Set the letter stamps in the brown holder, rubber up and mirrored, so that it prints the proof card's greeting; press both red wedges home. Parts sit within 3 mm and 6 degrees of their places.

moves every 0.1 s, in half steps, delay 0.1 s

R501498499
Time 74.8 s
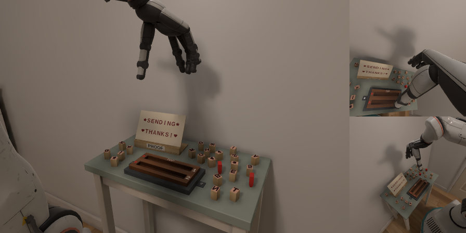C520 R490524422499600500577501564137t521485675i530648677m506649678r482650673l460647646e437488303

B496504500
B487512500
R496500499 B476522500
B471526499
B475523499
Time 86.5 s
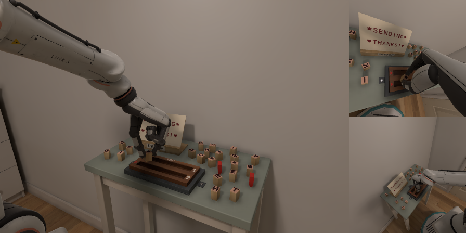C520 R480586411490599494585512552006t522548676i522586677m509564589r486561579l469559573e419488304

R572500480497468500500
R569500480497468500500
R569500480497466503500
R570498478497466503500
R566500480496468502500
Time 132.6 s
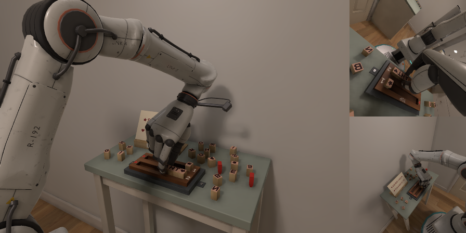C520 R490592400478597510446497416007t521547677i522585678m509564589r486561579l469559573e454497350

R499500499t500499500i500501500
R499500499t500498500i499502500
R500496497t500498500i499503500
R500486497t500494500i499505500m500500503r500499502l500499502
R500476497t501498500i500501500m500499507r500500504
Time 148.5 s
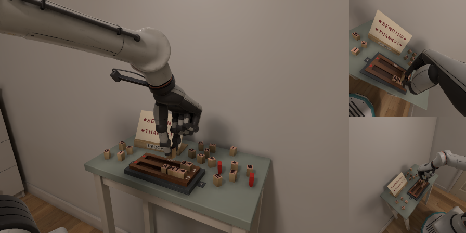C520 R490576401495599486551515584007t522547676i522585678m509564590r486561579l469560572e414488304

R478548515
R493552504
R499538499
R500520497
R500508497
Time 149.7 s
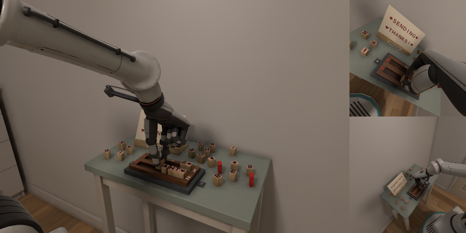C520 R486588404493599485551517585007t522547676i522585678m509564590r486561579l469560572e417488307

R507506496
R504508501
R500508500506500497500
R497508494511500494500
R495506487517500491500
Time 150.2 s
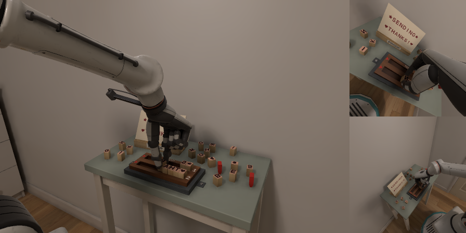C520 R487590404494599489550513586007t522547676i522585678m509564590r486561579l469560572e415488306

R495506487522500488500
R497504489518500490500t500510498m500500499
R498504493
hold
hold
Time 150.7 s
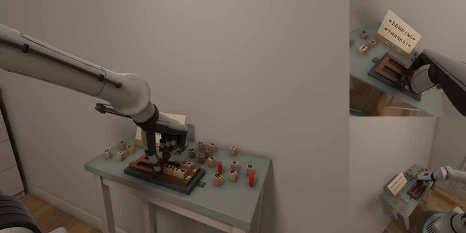C520 R487592403501600502550498586007t521546676i522585678m509564589r486561579l469560572e409490300

R501500499
hold
hold
Rt500505499i501495499
Rt499500500i500499500
Rt500499500i500501500
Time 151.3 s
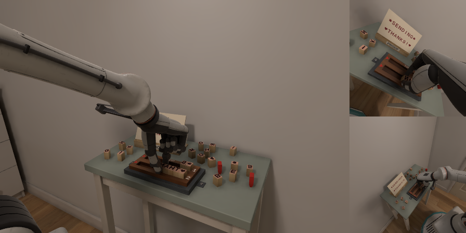C520 R487592403501600501550498586007t521546677i522585678m509564589r486561579l469560572e409490300

Rt500498500i500501500
R501498499t500498500i499502500
R501494499t500497500i499503500
R500486500t500496500i499506500m500499506r500498505l501498504
R500476500t501500500i500502500l500498504
R499460501t501496500i500505500m500498511r500497509l501497508
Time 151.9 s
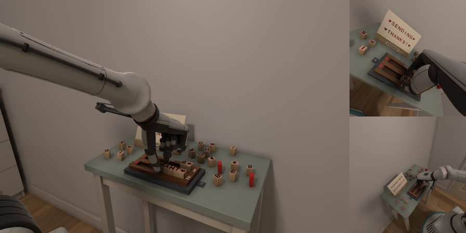C520 R487591403501600502550498586014t521542677i521590678m509563590r486560581l469559573e409490300

R497450503500504500500t500495500i500505500m500500506r500499506l500499505
R489462512500510500500t500495500m500501506r500500505l500501504
R482480522499516501500m500500503r500500503l501500502
R477492530499520501500m499500503r500500503l501500502
R473498535500524500500m499500503r500500503
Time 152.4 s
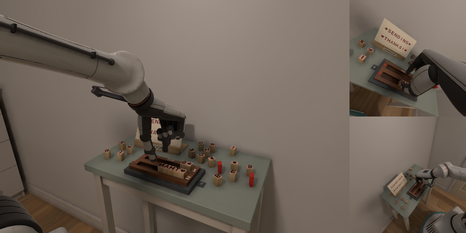C520 R484581406501600501558499581022t521537677i522597679m509562602r486558591l469557582e409491295

R468500536500526500500m500500503r500499502l500499502
R467500541501528501500
R464498543501532501500
R458500551499538501500l501500501
R452500562500546500500
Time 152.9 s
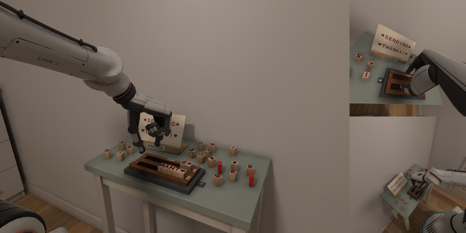C520 R476581415501600500576499564022t521536677i522597679m509562605r486557593l469556584e417489297

R444500574500554500500
R439502580500558503500
R437508578500558503500
R444518571499554501500
R460534551499538501500
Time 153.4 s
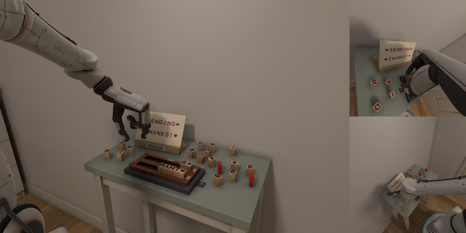C520 R460581435501600501598499519022t521536677i522597679m509562605r486557594l470556584e426487325

R479544525500520503500
R495534506
R500518500
R500508497500500503500
hold
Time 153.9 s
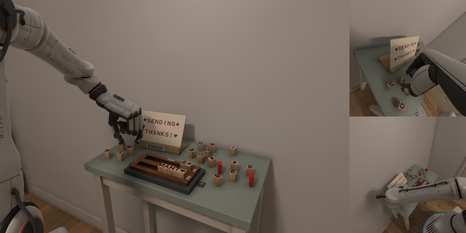C520 R454590442501600500600499499022t521536677i522597679m509562605r486557594l470556584e425489341

hold
hold
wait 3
R503498497
hold
hold
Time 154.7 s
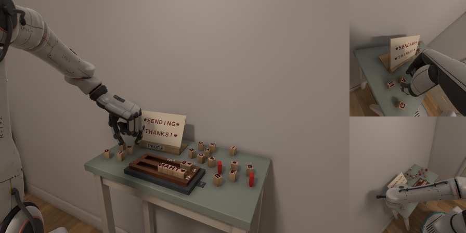C520 R454590442500600500600500499022t521536677i522597679m509562605r486557594l470556584e425489341

Rt500501500i500498500
R500502497
R500506497500502500500i500497500
R500508497t500502500
R500510497
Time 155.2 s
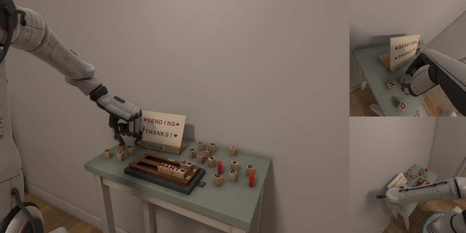C520 R454591442500600500600500498020t521537677i522595679m509562605r486557594l470556584e425490341

R500510497
R501510499i500497499
R501510499t500506500i500492500
R500510497t500512500i501488500
R500510497t500504499i500497499
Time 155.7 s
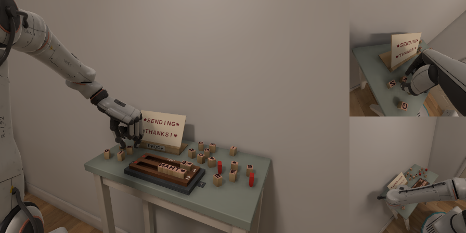C520 R454594442500600500600500498012t522542677i522589679m509562605r486557594l470556584e425490342

R501508499t500505499i500496499m500500497r500501497l500500497
R501508499t500506499i500495499m500499495r500500496l500500496
Rt500506499m500500495r500500496
Rm500500496r500501496l501501497
R500498497m500500497
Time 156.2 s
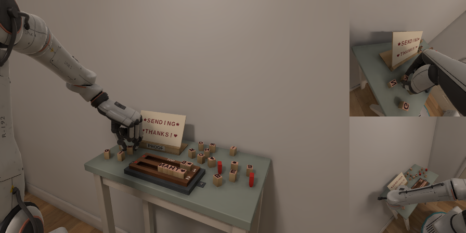C520 R454596442500600500600500498006t521546677i522586679m509562600r486557589l470556581e425490343

Rr500501498l500501498
R500492497t501508498i502491497m500500498r500501498
R503482497t501512497i502488496m500500496r499501496l500501497
R510466487501490501500m500500496
R519450474500478503500m500500496r500501496l501501497
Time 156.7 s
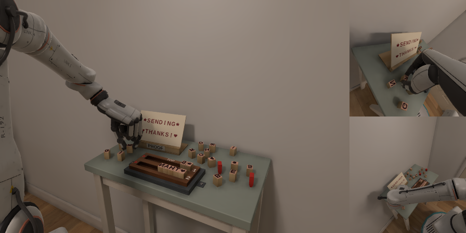C520 R455593441500600500600500502006t521546677i522584678m510562595r486559584l469558576e425489340

R536456454500464506500t501513497m500500496r500501497l500501497
R551476438497450509500m500501496r500501497l500501497
R555492428497444509500
R552496431497444509500m500501498r499502498
R549498436497448509500
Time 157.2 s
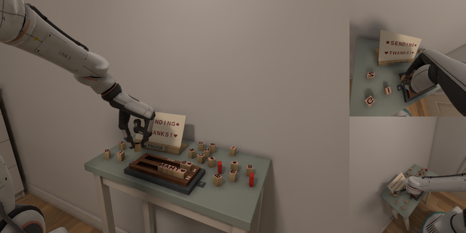C520 R466587427493600496591508541006t521547677i522585678m510563590r486560580l469559573e426486318

R544498445497456506500
R540498449497460503500
R540498452496462502500
R537498455494464503500
R533500459494468503500
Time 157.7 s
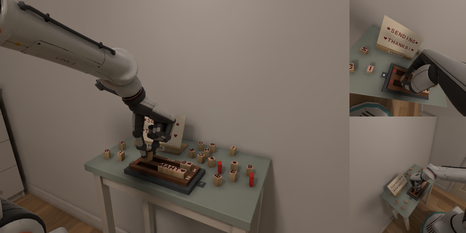C520 R477587413490599489566514574006t521547677i522585678m510564589r485561579l469559572e419488305

R527498465496472502500
R519502474497480500500
R510508487497490500500
hold
R501502499
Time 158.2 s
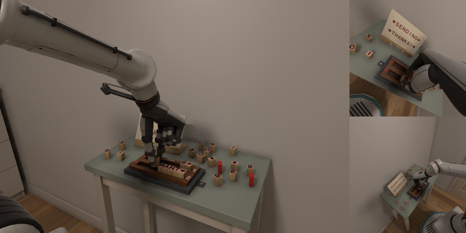C520 R482588406491598485550518585006t521547677i522585678m510564589r485561579l469559572e417488306

hold
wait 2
R500500497
R503504494503500500500
R505506494
R506508497
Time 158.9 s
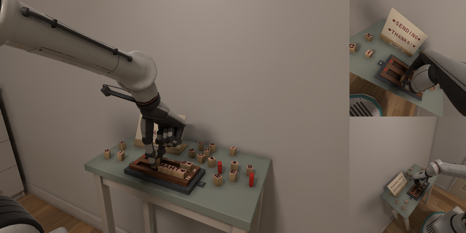C520 R483588406491599486550517585006t521547677i522585678m510564589r485561579l469559572e417488306

R504508501501500499500
R500508500506500497500
R497508494511500494500t502512496
R495506487518500490500
R494506486522500488500
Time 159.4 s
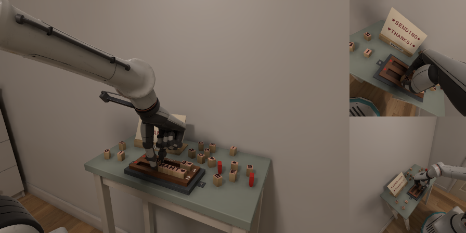C520 R483591405496600494551508586006t522547677i522585678m510564589r485561579l469559572e413489303

R497504489517500491500
R500504494507502496500
hold
R500500497500500500500
hold
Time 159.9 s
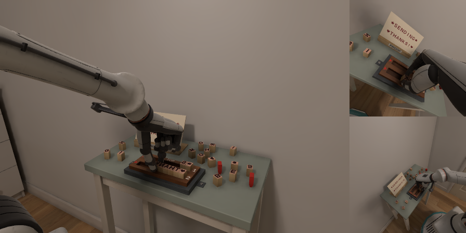C520 R483592405500600502552499586006t522547676i522585678m510564589r485561579l469559572e409490298

hold
R500500500
Rt501506499i501494499
Rt500501500i500501500
R500500497t500499500
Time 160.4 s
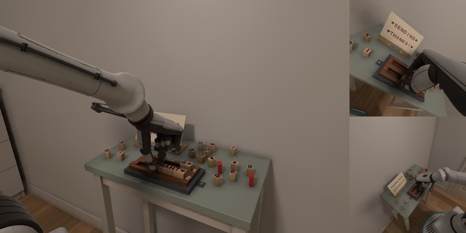C520 R483592404500600502551499586007t522547677i522586679m510564589r485561579l469559572e409490298

Rt500498500i500501500
R500498500t500498500i500501500
R500496500t500497500i499502500
R501492499t500495500i499506499m500499506r500497504l501498503
R501482499i499505499r501496505l500498504
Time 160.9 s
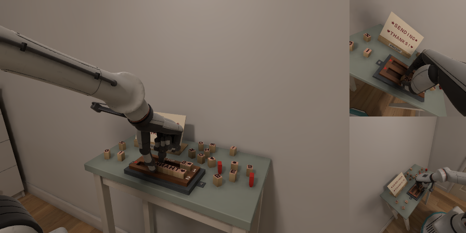C520 R483591404500600502551499586013t521543677i522590678m510563591r485560580l469559573e409490298

R503466500i500503500m500497507r500497509l501497508
R503448500t500495500i500504500m499499508r500499507l501499505
R518448498500498500500m499501506r500499505l501500504
R544468497499496501500m499501506r500500503l501500502
R572490499499494501500r500500503l500500502
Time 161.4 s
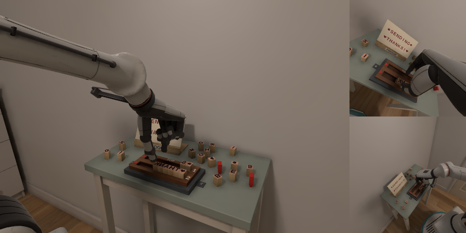C520 R486581404501600502550498586021t521537677i522597678m509562601r486557590l469556581e407491297

R598498499499492501500m500500503r500500503l500500502
R613500497499490499500m500500502r500500502l500500502
R617500495499490499500
R616500494499490499500l501499501
R617500495500490497500m500501501
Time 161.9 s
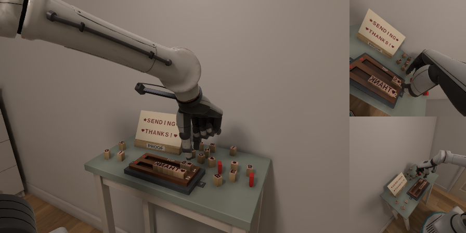C520 R514580404499600500542500591022t521536677i522597678m509561605r486557593l469556584e421487315

R617502495500490497500
R614500495501490499500
R609504496501490499500
R602510497500490497500
R579522498500494497500
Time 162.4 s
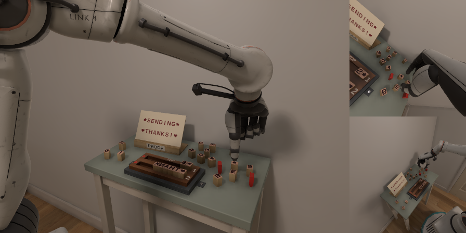C520 R545581404499600500532500595022t521536677i522597678m509562606r486557594l470555584e447490328

R549536497500496497500
R521538498
R503526500
R497512500
hold
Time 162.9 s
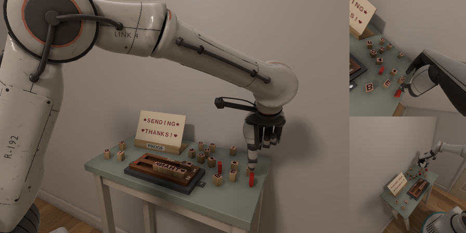C520 R555589404499600500530500596022t521536677i522597678m509562606r486557594l470555584e460495332

hold
hold
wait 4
R496498499
hold
hold
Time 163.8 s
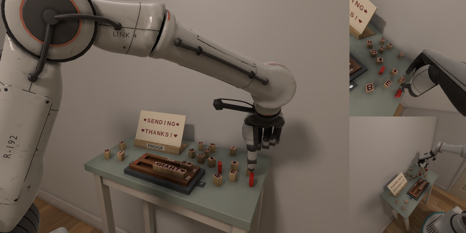C520 R555590404500600500530500595022t521536677i522597678m509562606r486557594l470555584e460494332

hold
Rt500501500i500499500
R497496500t500504499i500496499m500500497r500501498l500500498
R497498500t500502500i500498500m499500500r500500501l500500501
R499500501t500504500i500496500m500500501r500500501l500500501
R499504501
R497506500t500501500i500499500
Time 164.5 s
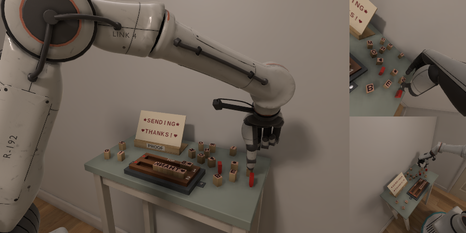C520 R555590405500600500530500595016t521541676i522593678m509562605r486557594l469555585e460494332

R497508497t500503499i500497499m500500497r500500497l501501498
R499508499t500499500i499499500m499500500r500500499l501500500
R499508499t500502500i500497500m500500498r500500498l500500498
R499508499i500498500m500500497r500501497l500500497
R499508499t500501500i500499500m500500501r500500501l500500501
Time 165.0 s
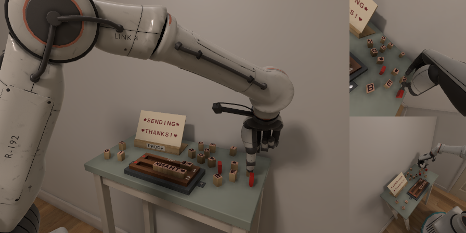C520 R555593405500600500530500595013t521542676i522591678m509562603r486557592l470556583e460495332

R499506499t500502500i500498500m500500502r500500502l501500502
R499506499t500499500i500501500m500500503r500500503
R499508499l500500501
R499508499t500503500i500496500
R499506499i500493500
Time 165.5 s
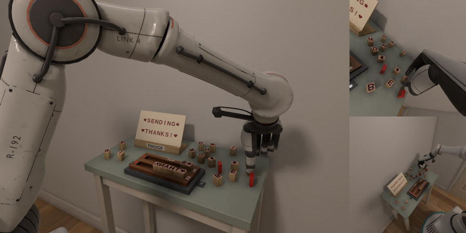C520 R555595405500600500530500595013t522542676i522591678m509562605r486557594l470556584e461495333

R499504499i500496500
Rt499500500i499500500
Rt500503499i500497499m500500499r500500499l501500499
Rm500500496r500500496l501501497
Rm500499495l501500496
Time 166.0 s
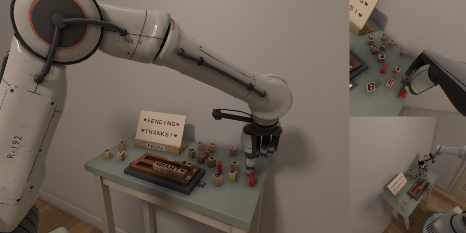C520 R555596405500600500530500595007t521546676i522586678m509562605r486557593l470556584e461495333

R499492499t501506499i501494499m500500495r500500496l500500496
R499482499t501510498i502490497m500500495r500500496l500500496
R494464497500506500500m500500496r500500496
R487442499500514500500t501511497i501490497m500500496r500501496l501501497
R477432501499526501500m500500496r500501496l501501497
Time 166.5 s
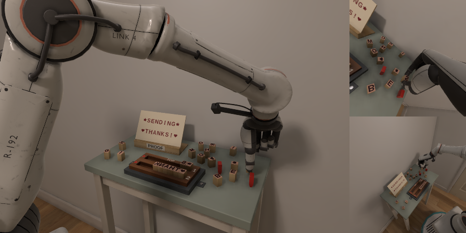C520 R554591404500600500533500594006t522546676i523584678m509562597r486557586l470556578e459494332

R466438501497540500500m500500496r500501496l501501497
R459454503497548500500m500500496r499501496l500501497
R460474504497546500500
R463490504499544501500m500501497r499502498l500501498
R463496504499542501500
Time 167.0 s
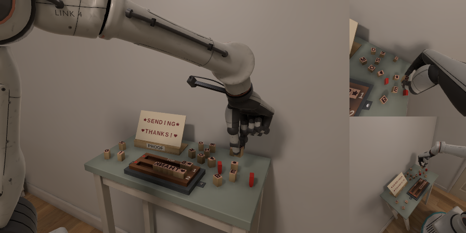C520 R545579405498600499567502574006t522547676i522585678m510562591r486558581l469558573e443489327

R462498502499542501500
R463498501497542503500m500501499r500502499l500501500
R463498501497542503500
R462500502497544503500
R458500501497550503500
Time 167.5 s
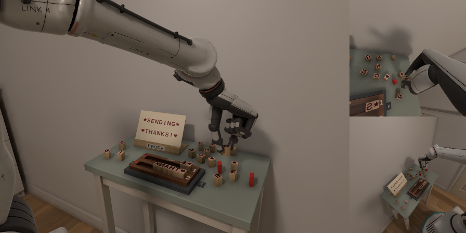C520 R534579405495600499593505537007t522547676i522585678m510564589r486561580l469560572e432487323

R455500501497556503500
R452500501499560504500
R449500501499564504500
R448500500497566506500
R445502500497566506500
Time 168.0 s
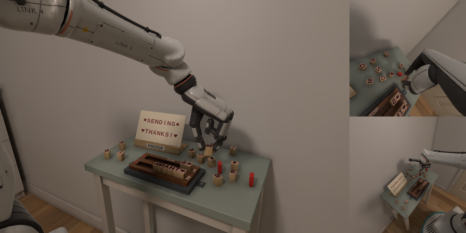C520 R522578405494600503599507485007t522547676i522585678m510564589r486561580l469560572e431487324

R445502500499566507500
R445502500499568507500
R443502499500568508500
R443502499502566507500
R443502499502566507500
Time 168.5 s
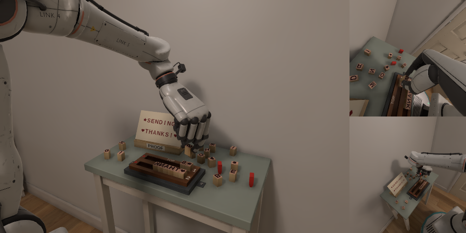C520 R507578406494599509570511429007t522547676i522585678m510564589r486561580l469560572e434488332

R443502499502566507500
R442502500502566507500
R442502500503568506500
R442502500503568506500
R442502500504568504500
